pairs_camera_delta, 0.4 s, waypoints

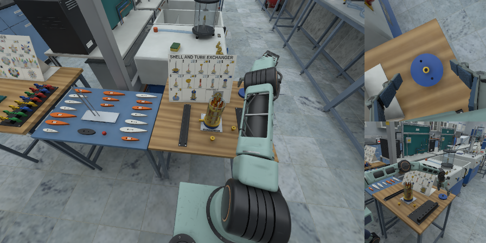R 461 -238 956, 10 25 96, 96 23 -16, 121. Base. Camera 704, 0 -59 -81

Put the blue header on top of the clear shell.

position x=+0 y=+28 z=+38
